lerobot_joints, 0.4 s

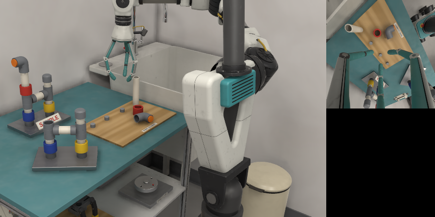R joints 125 41 -113 86 -69 87 101, 593 -177 185, 0 1 -100, -49 87 1, 50, tips 0 -32 200, 27 16 199, -27 16 200. Torso joints 244. Base. Camera -472 880 759, 57 -70 -43, -76 -65 5
{"j1.pos": 125.4, "j2.pos": 41.3, "j3.pos": -113.2, "j4.pos": 86.1, "j5.pos": -69.1, "j6.pos": 86.9, "j7.pos": 100.8, "grip.pos": 28, "thumb_x.pos": 0.0, "thumb_y.pos": -31.6, "thumb_z.pos": 199.6, "index_x.pos": 27.0, "index_y.pos": 15.8, "index_z.pos": 199.3, "middle_x.pos": -26.7, "middle_y.pos": 15.7, "middle_z.pos": 199.6, "t1.pos": 244.5, "forward.pos": 0.0, "left.pos": 0.0, "turn_left.pos": 0.0}

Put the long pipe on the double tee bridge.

{"j1.pos": 122.9, "j2.pos": 46.8, "j3.pos": -114.3, "j4.pos": 76.4, "j5.pos": -72.3, "j6.pos": 88.6, "j7.pos": 86.4, "grip.pos": 29, "thumb_x.pos": 0.0, "thumb_y.pos": -31.6, "thumb_z.pos": 199.6, "index_x.pos": 26.3, "index_y.pos": 15.2, "index_z.pos": 199.2, "middle_x.pos": -26.6, "middle_y.pos": 15.5, "middle_z.pos": 199.5, "t1.pos": 245.0, "forward.pos": 0.0, "left.pos": -0.1, "turn_left.pos": 0.0}
